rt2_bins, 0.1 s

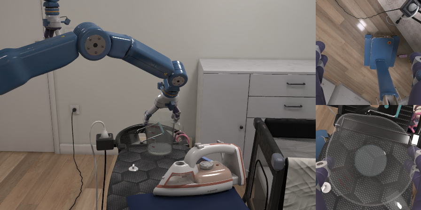R 699 -291 1011, 13 48 -87, 96 -27 0, 110, tips 0 -61 147, 12 67 147, -12 64 147. L 548 225 1241, 0 0 -100, 0 -100 0, 126, tips 0 75 145, 12 -74 147, -12 -74 147. Camera -176 -1224 1472, 65 70 -30, 73 -68 1

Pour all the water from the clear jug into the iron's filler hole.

0 126 123 137 125 128 124 64 128 128 128 128 128 128 128 128 128 128 128 128 128 128 128 0 128 128 128 128 128 128 128 128 128
